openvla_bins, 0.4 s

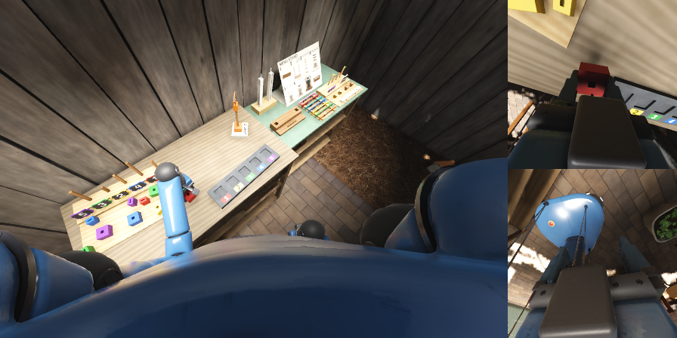R 186 306 736, 0 47 88, 99 -12 7, 94. L -308 120 795, 0 48 88, 59 -71 39, 49. Base. Camera 1649, 0 -48 -88

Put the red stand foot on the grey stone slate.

128 128 128 128 128 128 255 197 115 143 129 138 146 106 128 128 128
